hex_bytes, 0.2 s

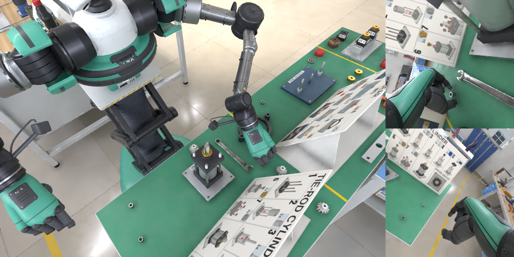R -329 522 165, -1 100 1, 71 2 -70, 21, tips 15 22 124, 15 72 125, 6 43 74, -10 40 67, -22 39 60. L 179 718 403, 37 93 8, -22 1 97, 14, tips 14 -27 124, 15 -68 125, 7 -44 74, -10 -40 66, -22 -39 60. Base. Camera 733, -6 80 60, 100 8 0

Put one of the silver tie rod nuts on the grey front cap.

800800800800800800C788008008008008008008008008008008008008008008008028097D9800800800EF97FD7A57F780C85B7F7800800800800800800800800800800800800
